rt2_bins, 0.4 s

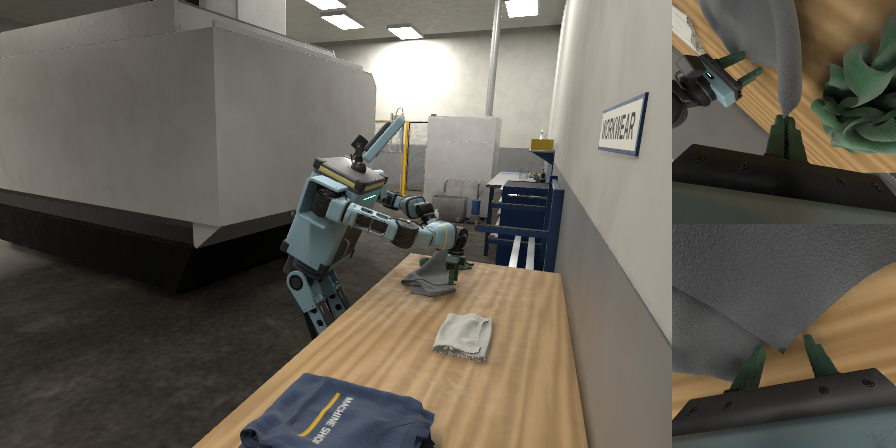R 531 82 827, 0 -1 -100, 14 99 -1, 54. L 446 274 938, 58 -42 -70, -2 85 -53, 3. Base. Camera 770 -1796 1449, -39 90 -20, 92 40 2

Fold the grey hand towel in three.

0 129 129 119 128 128 128 130 128 128 128 128 128 128 255 128 128 128
